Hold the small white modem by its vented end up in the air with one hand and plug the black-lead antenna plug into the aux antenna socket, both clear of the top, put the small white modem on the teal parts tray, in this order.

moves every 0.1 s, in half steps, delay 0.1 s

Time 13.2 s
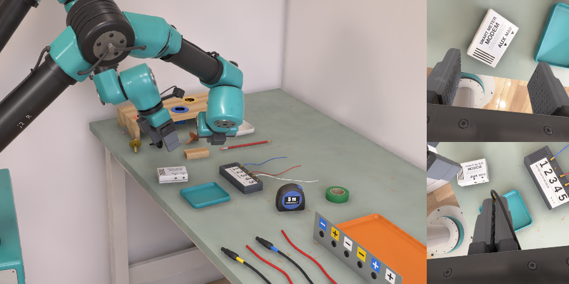C525 R504686662482568572598503521001 L473707690534594509548491413076

L497562501512542508500
L500544500506530505500
L500522500503516504500
L500506500
hold
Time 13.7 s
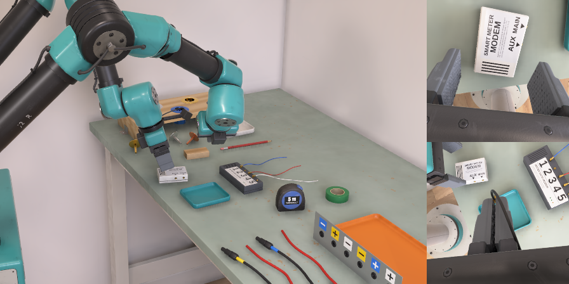C525 R504686662483568571598503521001 L473719690530595506520500402076

hold
L492522498
L486542497
L486546497
L492536498500500500492
L495528497
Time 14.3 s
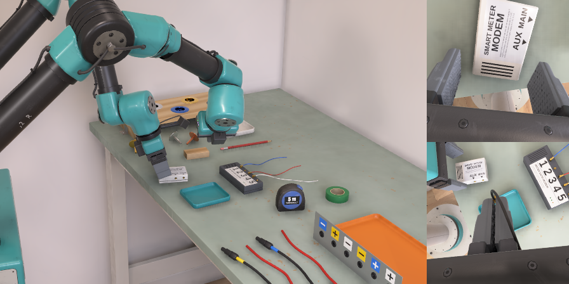C525 R504686662483568571598503521001 L470727690530595506520500402076

L497518501
L497510501
L500504500
hold
L500498500500500500460
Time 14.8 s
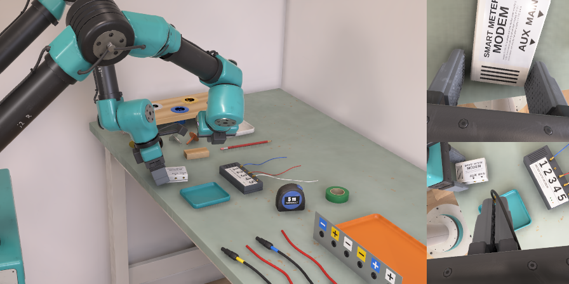C525 R504686662483568571598503521001 L469731689530595506520500402068

L500498500500500500460
L500500500500500500460
L501500498500500500460
L500502500500500500490
L500502500500500500490
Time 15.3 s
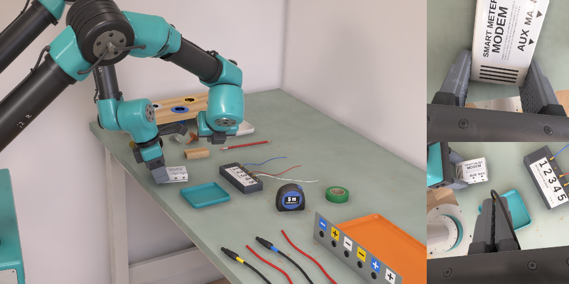C525 R504686662483568571598503521001 L469730689530595506520500402054

L500502500500500500490
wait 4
R499504502500498500500 L500482500500500496500
R498508504500494500500 L502462501501500494500
R496512503499492502500 L502446501502500492500
R496514503499492502500 L503436499503498490500
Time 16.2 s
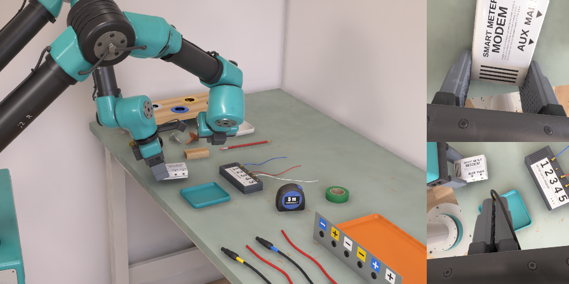C525 R503687663480568571597503524001 L470725689533594507520500402054

R496514503499492502500 L509430495502498487500
R496514503499492502500 L520430487502496487500
R496514503498492504500 L535434479501494489500
R494514504498492504500 L550438471498492490500
R496516504499492502500 L558446464498490490500
